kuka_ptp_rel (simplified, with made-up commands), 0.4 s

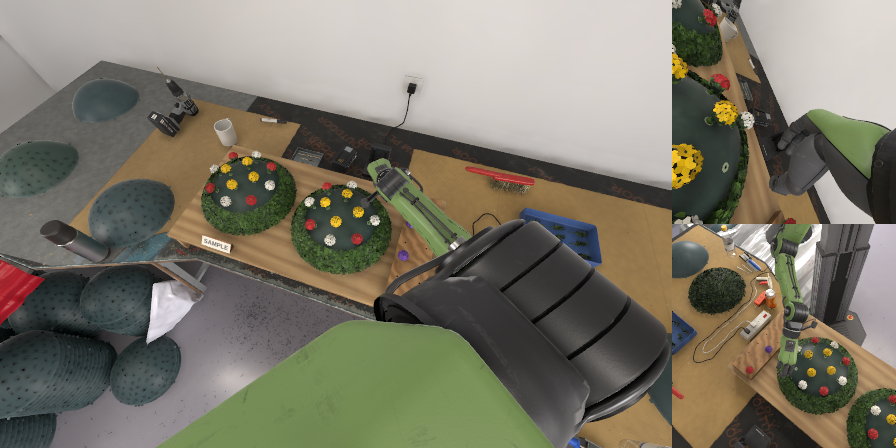R joints -2 33 88 -48 22, 490 -453 247, 7 -34 -94, 96 -24 16, 42, tips 15 19 124, 24 76 126, 6 75 126, -10 40 66. Torso joints 925. Head -33 60. Camera 106 -37 939, 42 -27 -87, -54 -84 0

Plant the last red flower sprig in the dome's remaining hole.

PTP_REL {A1 -5.52, A2 7.54, A3 -10.43, A4 18.56, A5 6.73}
GRIP(41.9)
